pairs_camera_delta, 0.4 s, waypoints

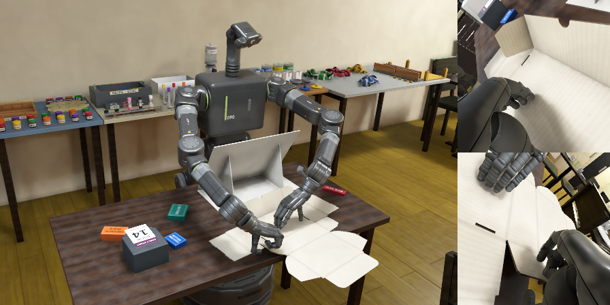R 133 335 1403, 14 94 31, 93 -23 28, 27, tips 16 17 107, 16 76 107, 6 44 75, -10 40 66, -21 39 60. L 230 262 1588, -1 94 34, 93 -12 35, 91, tips 19 7 124, 20 -99 125, 4 -99 124, -12 -99 122, -28 -99 105. Base. Camera 885, 3 -92 -40

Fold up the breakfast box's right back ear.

R: position x=+23 y=+2 z=+14 rotation rx=+0.3 ry=+0.8 rz=+0.5 grip=-1 thumb thumb_x=+1 thumb_y=+0 thumb_z=-1 index index_x=+0 index_y=+0 index_z=+0 middle middle_x=+0 middle_y=+0 middle_z=+0 ring ring_x=+0 ring_y=+0 ring_z=+0 little little_x=+0 little_y=+0 little_z=+0 | L: position x=+2 y=+16 z=+11 rotation rx=+1.0 ry=+1.1 rz=-1.5 grip=-4 thumb thumb_x=-3 thumb_y=-3 thumb_z=+0 index index_x=+1 index_y=+1 index_z=+0 middle middle_x=+1 middle_y=+0 middle_z=+1 ring ring_x=+0 ring_y=+0 ring_z=+0 little little_x=+1 little_y=+0 little_z=+0 | base forward=+0 left=+0 turn_left=+0.0
